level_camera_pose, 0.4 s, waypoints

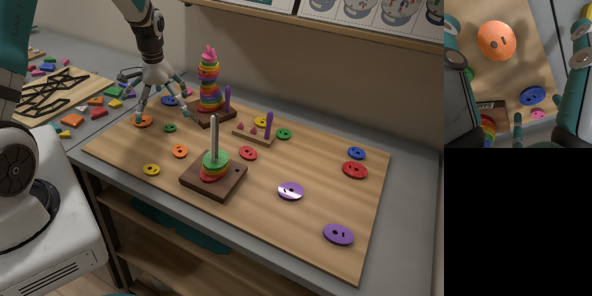R -177 525 832, 3 100 7, 38 -8 92, 158, tips 0 -118 127, 110 -36 131, 48 67 146, -48 66 146, -110 -36 131. Base. Camera 570, 2 65 76, 100 -3 0
R456631458503600507538492592158t500500500i500500500m500500500r500500500l500500500 B500500500

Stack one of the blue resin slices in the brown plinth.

R456635458502600507532493595158i502499498m501500500l498499498
